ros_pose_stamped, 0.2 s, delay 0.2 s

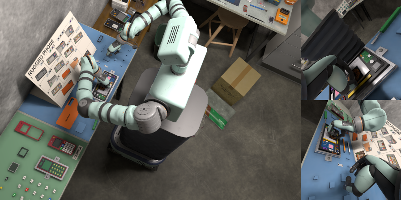R 375 -164 863, 0 0 -100, 64 77 0, 5, tips 14 27 91, 15 52 92, 5 36 62. L 342 24 815, 0 0 -100, 100 1 0, 0, tips 15 -33 89, 16 -42 90, 6 -37 58. Base. Camera 80 625 2297, -1 -40 -92, -91 -38 17
right_pose: {position: {x: 0.3753, y: -0.1641, z: 0.8629}, orientation: {x: -0.341, y: -0.940, z: 0.002, w: 0.001}}
right_gripper: {position: 0.0046}
right_thumb: {thumb_x: 0.0142, thumb_y: 0.0270, thumb_z: 0.0905}
right_index: {index_x: 0.0148, index_y: 0.0522, index_z: 0.0917}
right_middle: {middle_x: 0.0051, middle_y: 0.0362, middle_z: 0.0620}
left_pose: {position: {x: 0.3422, y: 0.0236, z: 0.8148}, orientation: {x: -0.704, y: -0.710, z: 0.000, w: 0.000}}
left_gripper: {position: 0.0000}
left_thumb: {thumb_x: 0.0145, thumb_y: -0.0330, thumb_z: 0.0894}
left_index: {index_x: 0.0163, index_y: -0.0417, index_z: 0.0900}
left_middle: {middle_x: 0.0056, middle_y: -0.0367, middle_z: 0.0578}
base: {forward: 0.0000, left: 0.0000, turn_left: 0.000}

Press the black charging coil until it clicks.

right_pose: {position: {x: 0.3758, y: -0.1641, z: 0.8626}, orientation: {x: -0.341, y: -0.940, z: 0.003, w: 0.001}}
right_gripper: {position: 0.0044}
right_index: {index_x: 0.0148, index_y: 0.0521, index_z: 0.0916}
right_middle: {middle_x: 0.0048, middle_y: 0.0364, middle_z: 0.0614}
left_pose: {position: {x: 0.3426, y: 0.0244, z: 0.8024}, orientation: {x: -0.704, y: -0.710, z: -0.001, w: -0.001}}
left_thumb: {thumb_x: 0.0196, thumb_y: -0.0603, thumb_z: 0.0682}
left_index: {index_x: 0.0224, index_y: -0.0187, index_z: 0.0680}
left_middle: {middle_x: 0.0056, middle_y: -0.0367, middle_z: 0.0551}
